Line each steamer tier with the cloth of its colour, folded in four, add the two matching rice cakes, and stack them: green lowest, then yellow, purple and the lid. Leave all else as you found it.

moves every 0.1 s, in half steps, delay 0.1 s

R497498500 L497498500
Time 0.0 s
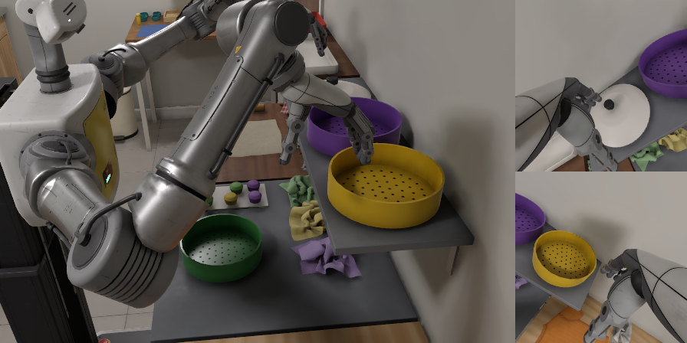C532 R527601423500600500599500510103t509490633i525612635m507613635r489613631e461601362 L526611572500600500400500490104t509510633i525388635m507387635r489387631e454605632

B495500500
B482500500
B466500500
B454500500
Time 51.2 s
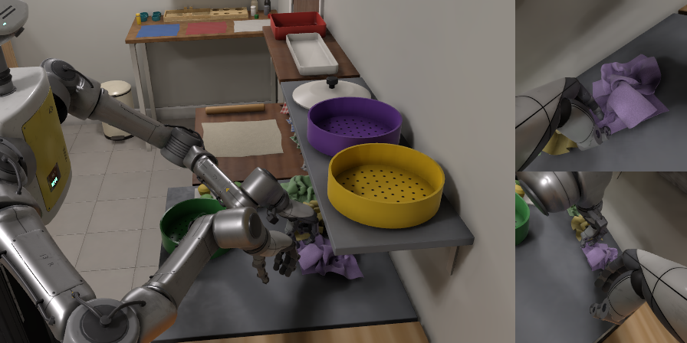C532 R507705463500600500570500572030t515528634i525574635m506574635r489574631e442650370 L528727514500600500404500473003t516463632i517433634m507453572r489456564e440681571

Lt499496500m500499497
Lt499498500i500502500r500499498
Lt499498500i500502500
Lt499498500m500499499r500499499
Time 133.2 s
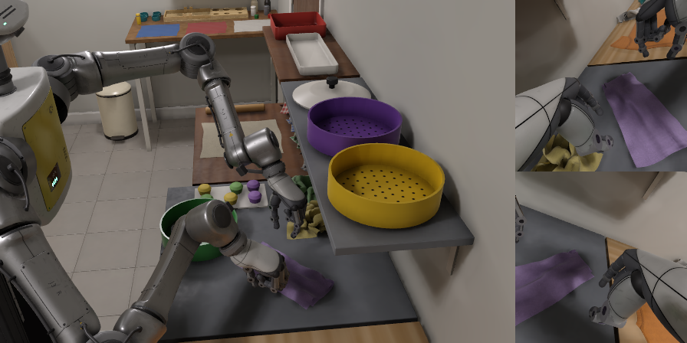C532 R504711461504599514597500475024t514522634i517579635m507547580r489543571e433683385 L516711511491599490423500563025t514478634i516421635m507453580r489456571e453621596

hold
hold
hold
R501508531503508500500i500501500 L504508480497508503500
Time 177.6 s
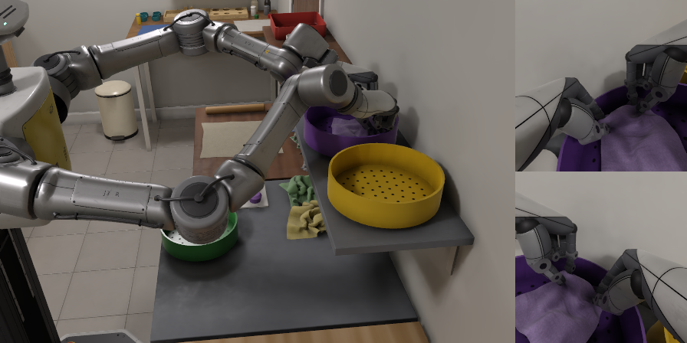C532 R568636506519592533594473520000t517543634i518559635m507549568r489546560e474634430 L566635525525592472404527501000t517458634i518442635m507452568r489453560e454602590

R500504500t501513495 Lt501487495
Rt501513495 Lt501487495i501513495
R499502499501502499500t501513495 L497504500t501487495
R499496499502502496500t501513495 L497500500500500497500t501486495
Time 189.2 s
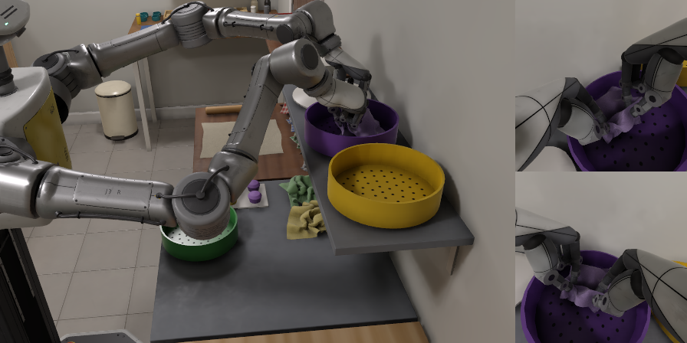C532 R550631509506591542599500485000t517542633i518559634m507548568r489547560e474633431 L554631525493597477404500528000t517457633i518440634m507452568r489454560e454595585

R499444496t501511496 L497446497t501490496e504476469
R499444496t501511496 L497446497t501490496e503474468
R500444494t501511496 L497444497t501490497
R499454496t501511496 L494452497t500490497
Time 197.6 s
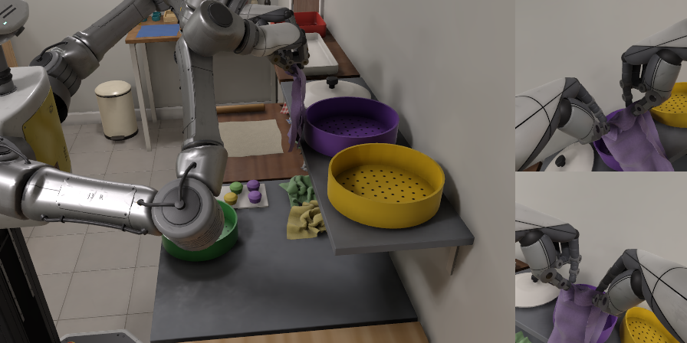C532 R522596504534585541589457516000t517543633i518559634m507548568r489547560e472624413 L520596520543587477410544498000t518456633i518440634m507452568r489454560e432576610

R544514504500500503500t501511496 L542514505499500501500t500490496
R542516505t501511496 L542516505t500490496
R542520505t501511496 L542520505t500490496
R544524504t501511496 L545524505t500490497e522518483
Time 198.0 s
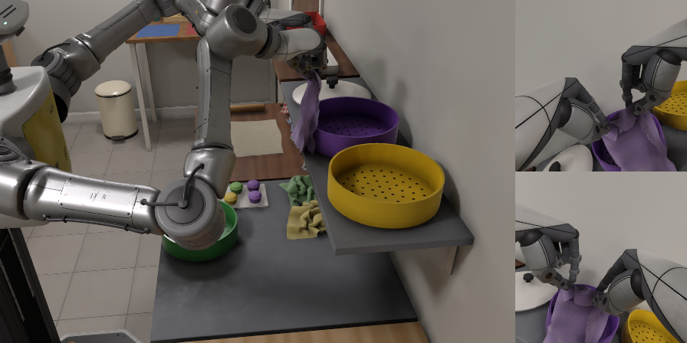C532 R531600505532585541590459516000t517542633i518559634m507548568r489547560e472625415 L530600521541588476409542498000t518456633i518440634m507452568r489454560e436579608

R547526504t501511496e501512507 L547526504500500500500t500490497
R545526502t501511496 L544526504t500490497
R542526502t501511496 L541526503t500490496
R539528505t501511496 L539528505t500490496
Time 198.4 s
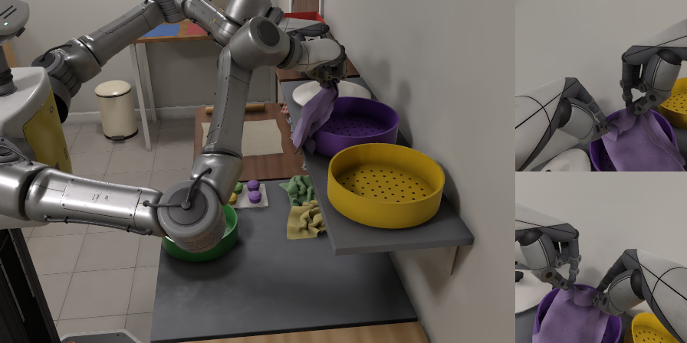C532 R542606506532586541590459516000t517542633i518559634m507548568r489547560e472628417 L540606522541588476409542498000t518456633i518440634m507452568r489454560e440583604

R537528505500500503500t501511496 L538528503499500501500t500490496
R535528503t501511496 L535528503498500504500t500490496
R534528502500500503500t501511496 L534528505t500490496
R531530502500502503500t501511496 L531528502500500503500t500490496
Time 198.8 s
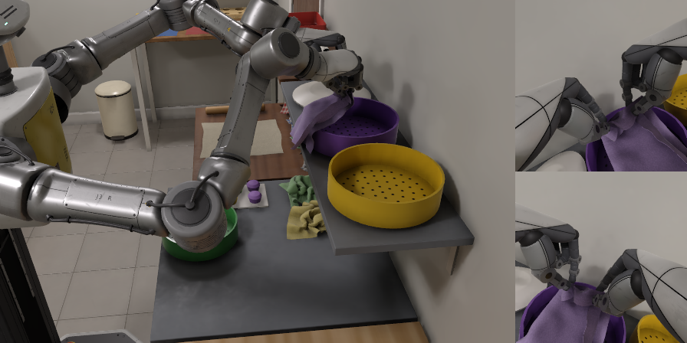C532 R550612507531586540590460517000t517542633i518559634m507548568r489547560e473630419 L548612523539589476408540498000t518456633i518440634m507452568r489454560e444587601

R530530503501502504500t501511496 L530530503501498504500t500490496
R528530501501500504500t501511496 L528530501500498506500t500490496
R527528503500500503500t501511496 L527528503t500490497e518516478
R524528503500500503500t501511496 L525528501499500501500t500490497e517516480
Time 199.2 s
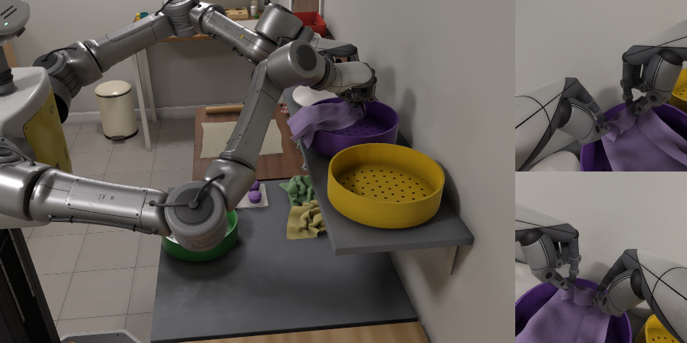C532 R557619507528587541592463516000t517542633i518559634m507548568r489547560e473632422 L555619524536590476407536498000t518456633i518440634m507452568r489454560e447591598

R524526503t501511496 L522526504499500501500t500490497
R523528501499500501500t501511496 L521528502500500503500t500490496
R520526501500500503500t501511496 L520528501t500490496
R511518501t501511496 L513518502t500490496
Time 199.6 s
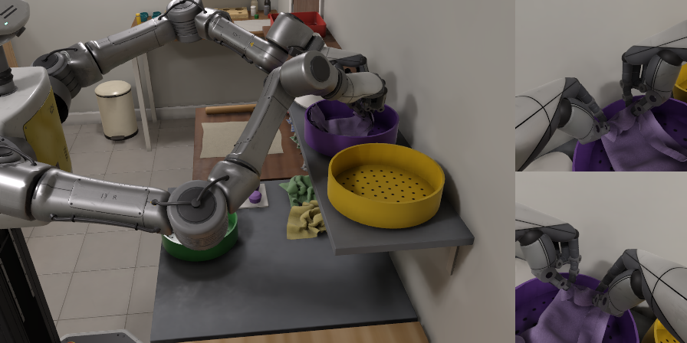C532 R562625508526588540592465517000t517542633i518559634m507548568r489547560e473633425 L561625524534591476406534498000t518456633i518440634m507452568r489454560e450594595

Rt501511496 L503504500500500500500t500490496
Rt501511496 Lt500490496
Rt501511496 Lt500490496
Rt501511496 Lt500490496
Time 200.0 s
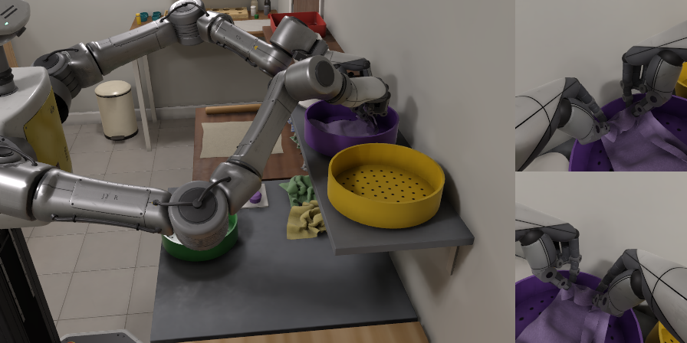C532 R564627508525588540593466517000t517542633i518559634m507548568r489547560e473634426 L562627524534591475406534498000t518456633i518440634m507452568r489454560e451595593

Rt501511496 Lt500490496
Rt501511496 Lt500490497
R500498500t501511496 Lt500490497
R506492500500500503500t501511496 L506494500500500503500t500490497
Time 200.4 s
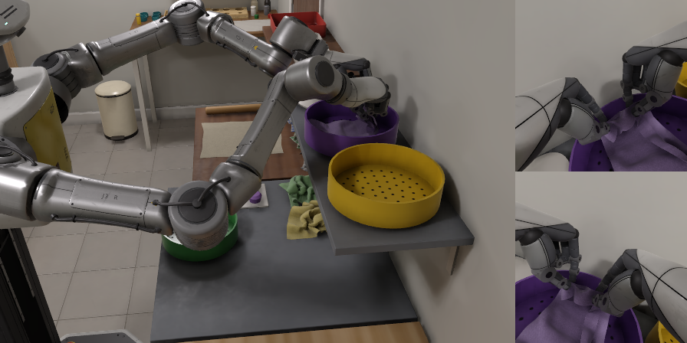C532 R564627508525588540593466517000t517542633i518559634m507548568r489547560e473634426 L562627524534591476406534498000t518456633i518440634m507452568r489454560e451596593

R514488501498500507500t501511496 L515490502498500507500t500490496
R518486502498500510500t501511496 L518486502500500508500t500490496
R518486502498500510500t501511496 L517484501500500508500t500490496
R514484501500502508500t501511496 L515484502500500508500t500490496
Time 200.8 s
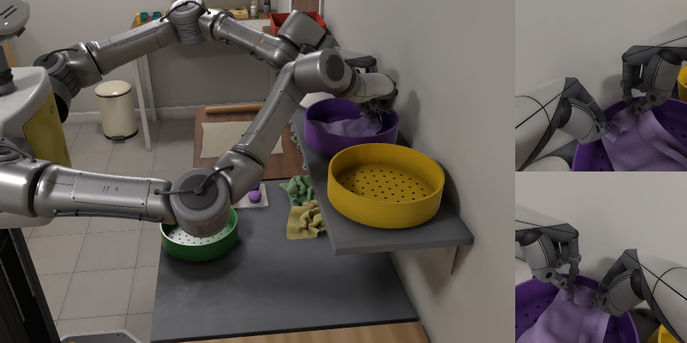C532 R567625508520590540594471517000t517542633i518559634m507548568r489547560e474630429 L565625525529592475404529498000t518456633i518440634m507452568r489454560e452594590

R511482501500502508500t501511496 L513482502500498508500t500490496
R511482501500500508500t501511496 L511482501501498510500t500490496
R510482502500500508500t501511496 L510482499500500508500t500490496
R508482500500500508500t501511496 L508482500500500508500t500490496
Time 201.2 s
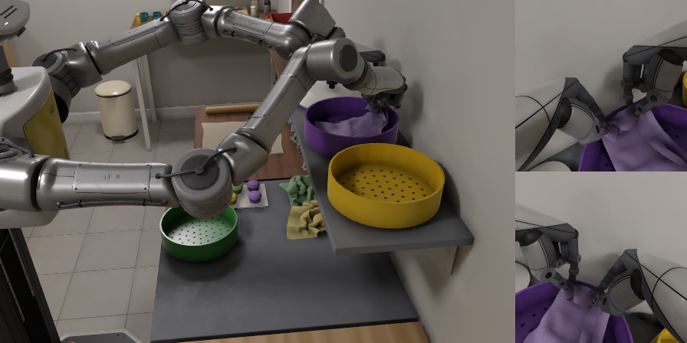C532 R570622509514591539596478517000t517542633i518559634m507548568r489547560e475623434 L569622525522594475403522497000t518456633i518440634m507452568r489454560e454592583

R506484500497500508500t501511496 L507484502500500508500t500490497
R503488500t501511496 L503488500500500506500t500490497e509496462
Rt501511496 Lt500490497
Rt501511496 L494496500t500490496
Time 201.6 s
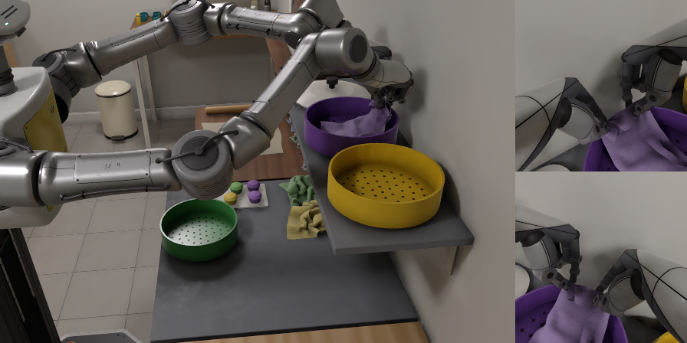C532 R572620509510592538597483517000t517542633i518559634m507548568r489547560e475617440 L570620525518595474402517497000t518456633i518440634m507452568r489454560e456590577

Rt501511496 Lt500490496
Rt501511496 Lt500490496
R493498498501500501500t501511496 L494498500t500490496
R482496498500500506500t501511496 L483496499500500506500t500490496
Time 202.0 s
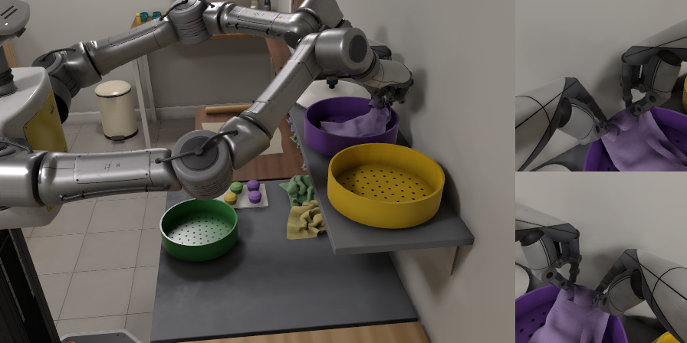C532 R572620509510592538597482517000t517542633i518559634m507548568r489547560e475617440 L570620525518595474402518497000t518456633i518440634m507452568r489454560e455590577

R469494496498500510500t501511496 L469494496499500511500t500490496
R461492495495500512500t501511496 L459492494499500514500t500490496
R459494494495500515500t501511496e499482496 L459494494499500514500t500490496
R459498494496498517500t501511496e500486500 L459500494498498518500t500490497
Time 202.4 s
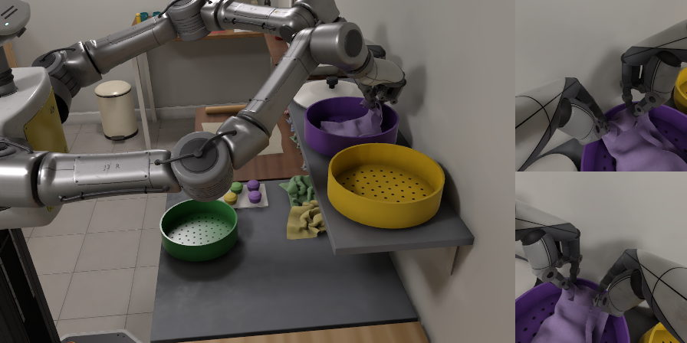C532 R566619508503593536598490517000t517542633i518559634m507548568r489547560e475616438 L564619524511596474401510497000t518456633i518440634m507452568r489454560e454588578

R461504492498496521500t501511496e499486501 L458506492498496521500t500490497
R464512492498496521500t501511496e500494506 L458512492498496521500t500490497
R464512492498496521500t501511496 L461512492498496521500t500490496
R464520492498496521500t501511496 L461518492498496521500t500490496
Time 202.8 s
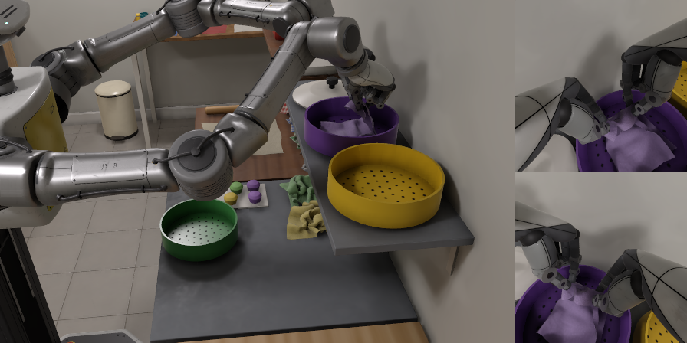C532 R558621507490593535598504519000t517542633i518559634m507548568r489547560e475615436 L556621523498596472400496494000t518456633i518440634m507452568r489454560e453585580

R466522493498496518500t501511496 L464522492498498518500t500490496
R473526494498496518500t501511496 L471526494499498517500t500490496
R480528496496496517500t501511496 L479528498498498515500t500490496
R487524498t501511496 L487526498497498511500t500490496
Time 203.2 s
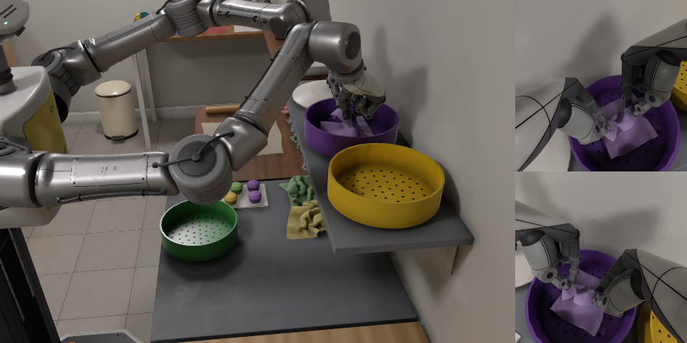C532 R552626506476591533596518521000t517542633i518559634m507548568r489547560e475616435 L549626522486594470402483492000t518456633i518440634m507452568r489454560e453586580

R493520498498500504500t501511496 L494522500500500506500t500490496
R497518500t501511496 L496516498t500490496
R497516500t501511496 L496514498t500490497
R497516500502500496500t501511496 L497516500502500496500t500490497
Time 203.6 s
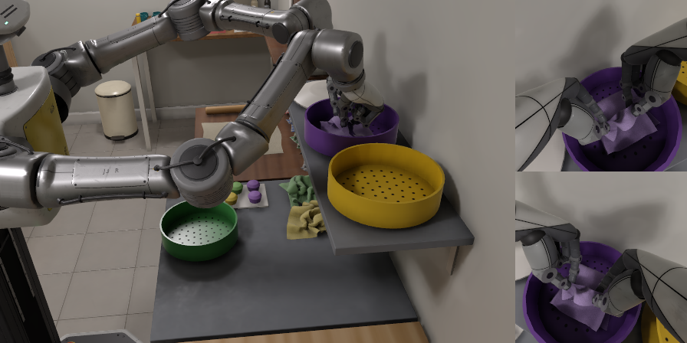C532 R551631505473591532595521521000t517542633i518559634m507548568r489547560e475618435 L548631521482594470403479492000t518456633i518440634m507452568r489454560e454588580

R499516499502500493500t501511496 L501518501500500492500t500490497
R501518499502500490500t501511496 L501518501502500490500t500490496
R501516501502500490500t501511496 L501516501500500492500t500490496e500506503
R500510500t501511496 L500510500500500494500t500490496e500504497
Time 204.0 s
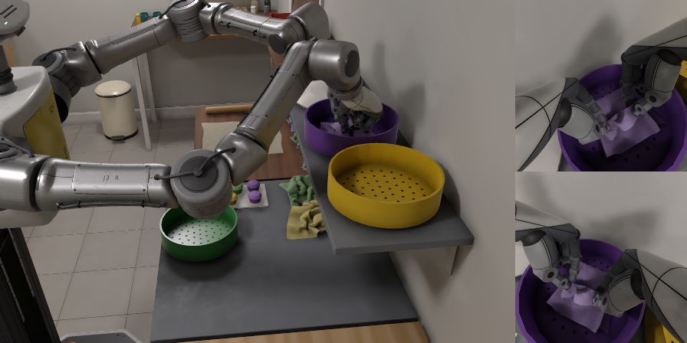C532 R552635505478592533596516522000t517542633i518559634m507548568r489547560e475623433 L549635522487595471402484492000t518456633i518440634m507452568r489454560e454590583

Rt501511496 Lt500490496
R496498498t501511496 Lt500490496
Rt501511496 Lt500490496
Rt501511496 Lt500490496
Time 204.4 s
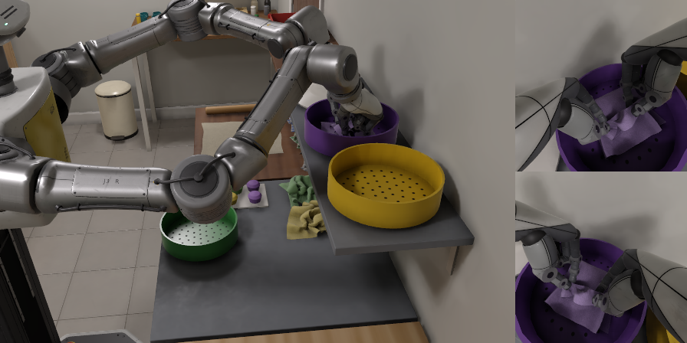C532 R552636505479592533597514522000t517542633i518559634m507548568r489547560e475625432 L550636522489595471401486492000t518456633i518440634m507452568r489454560e453589583

Rt501511496 Lt500490496
R497500500t501511496 Lt500490497
R499500499t501511496 Lt500490497
Rt501511496 Lt500490497
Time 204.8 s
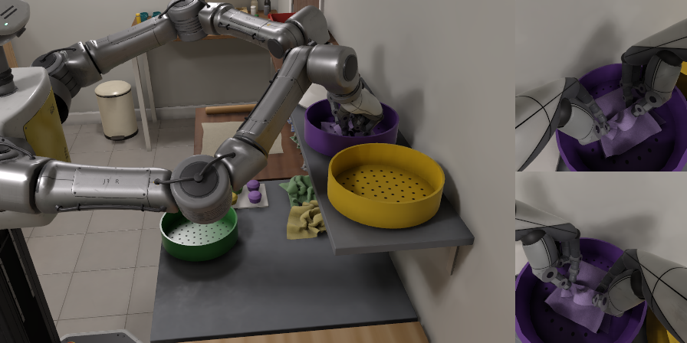C532 R552636505479592533597514522000t517542633i518559634m507548568r489547560e475625432 L550636522489595471401486492000t518456633i518440634m507452568r489454560e453589583

R497498500t501511496 Lt500490496
Rt501511496 Lt500490496
Rt501511496 Lt500490496
R492498500500502497500t501511496 L493498501500500497500t500490496
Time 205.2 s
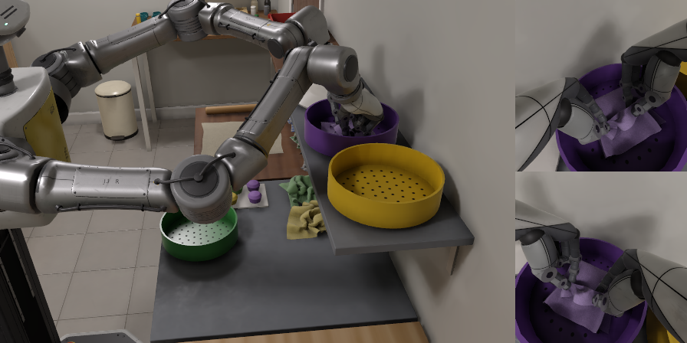C532 R552636505479592533597514522000t517542633i518559634m507548568r489547560e475625432 L550636522489595471401486492000t518456633i518440634m507452568r489454560e453589583

R480500496499506493500t501511496 L486500502500498492500t500490496
R472502496498510489500t501511496 L482502500502498487500t500490496
R473502497499512487500t501511496 L482502500502498487500t500490496
R483504499501510489500t501511496e495518480 L486502499502498490500t500490496
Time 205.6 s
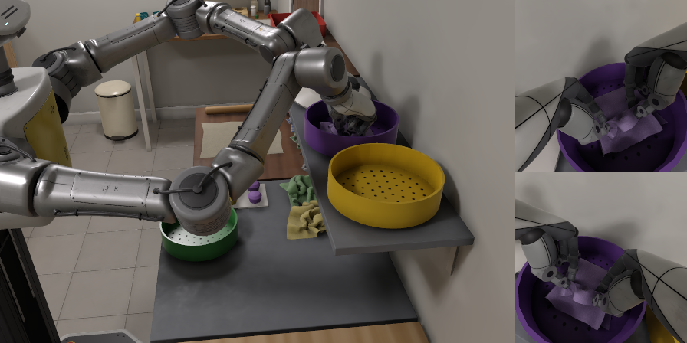C532 R549637505486593533598508517000t517542633i518559634m507548568r489547560e474628428 L548637522495596471401492491000t518456633i518440634m507452568r489454560e452589587

R492504500500504492500t501511496 L492506500500498492500t500490497
R494506500499500493500t501511496 L496508498500500494500t500490497
R497506500500500494500t501511496 L497508500500500494500t500490497
R497506500500500494500t501511496 L496506501500500494500t500490496
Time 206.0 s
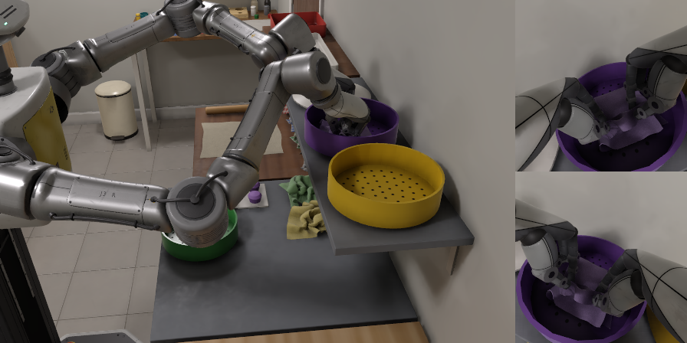C532 R548638505494594533599502513000t517542633i518559634m507548568r489547560e474631424 L547638522501596472401498490000t518456633i518440634m507452568r489454560e450589590

Rt501511496 Lt500490496
Rt501511496 Lt500490496
R497500500t501511496 Lt500490496
Rt501511496 Lt500490496
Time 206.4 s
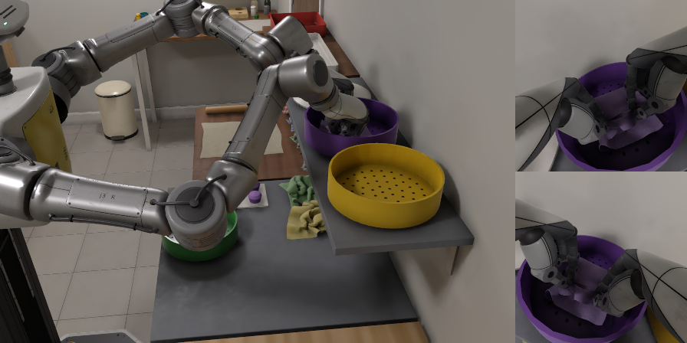C532 R548639505496594534599500513000t517542633i518559634m507548568r489547560e473633423 L547638522503596472400500490000t518456633i518440634m507452568r489454560e450589592

Rt500510497i501491497r500499501 Lt500491497i501509497m500500501r500500501
R496500498t500503499i500497499m500501503r500498504 L494500500t499498499i500503499m500500502r500501504
R494500500t499496500i499503500m500499505r500497507 Lt499506501i499497501m499501508r500501506
R493500498t498490501i498510501m500499510r500499506 L492502500t498512501i499490501m499503509r500503508
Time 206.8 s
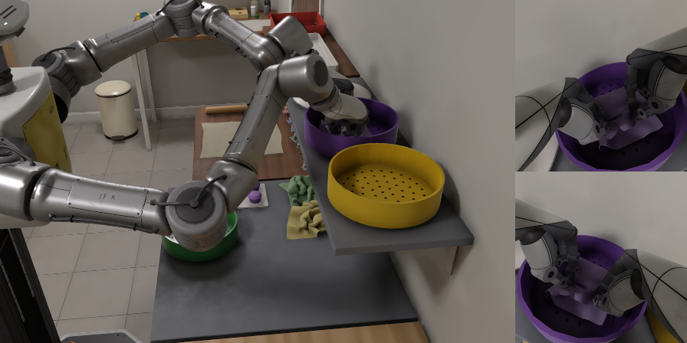C532 R548639505495594534599500513000t517542633i518559635m507549569r489545563e473633423 L547638522503596472400500490000t517457633i518440634m507452569r489454562e450589592

Rt499493501i499507501r500499506 Lt499509501i499493501m499501509r500502507
R494498500t499493501i499510501r500499505 L492498500501500499500t498511501i498491501r500501505
R494500500i499507501m500500502 L493498498t499507501r500500503
R493500498t499493500i499511501m500500502 L493500498t498511501i499492501m500499502
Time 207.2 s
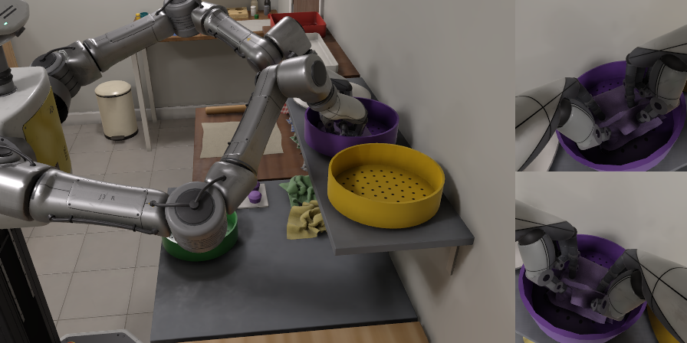C532 R547639505495594534599500513007t516534634i517567635m507547578r489543570e473633423 L545638522503596473400500490008t516466634i516431635m506453579r489457570e449589592

R493500498t499495500i498507501 L493500498i500498500
R494500500t499492500i499510501 L492500500t498511500i500496500
R496500501t499491500i499511500 Lt498512500i500494499
Rt499494500i499511500 Lt498511500i500495500
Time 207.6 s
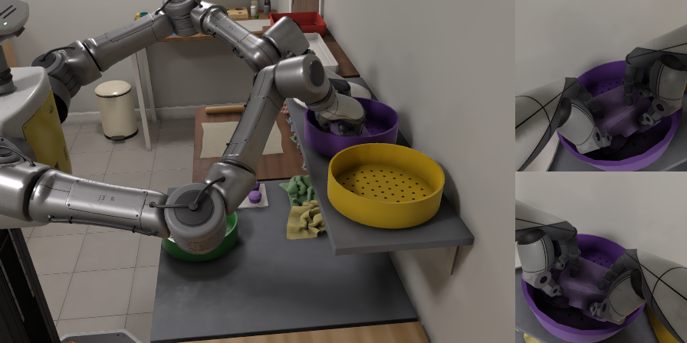C532 R546639505496594534599500513017t515527634i516574636m507547580r489543571e473633422 L544638522503596473400500490018t515474634i516427636m507453581r489457571e449589593

R497500500t500499500i499509500 Li500497500
Lt499504500
Rt500506500i500499500 Lt500493500i500506499m500500498r500500499
Rt501510498i501490499m500500498r500501498 Lt501487499i501511498m500500496r500500497
